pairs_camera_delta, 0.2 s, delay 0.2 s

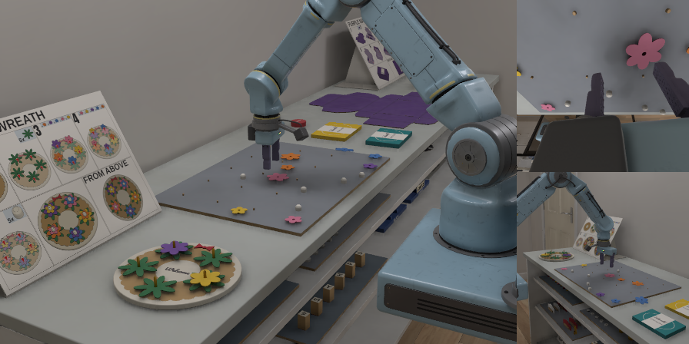R 22 -20 1516, 2 94 33, 32 -32 89, 58. Base. Camera 563, -3 -94 -34

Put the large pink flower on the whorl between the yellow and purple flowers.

position x=+17 y=+2 z=+32 rotation rx=+0.0 ry=-0.7 rz=-0.2 | base forward=+0 left=+0 turn_left=+0.0
